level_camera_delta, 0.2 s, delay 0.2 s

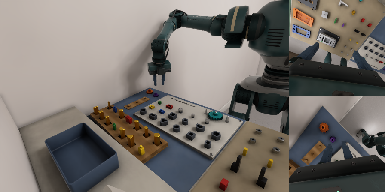R 55 333 821, -2 98 22, 99 -2 17, 32. L 416 149 246, 0 100 0, -83 0 56, 110. Base. Camera 420, -4 44 90, 100 8 0

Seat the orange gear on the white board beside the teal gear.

R446527563507493501500 L500500500 B500500500
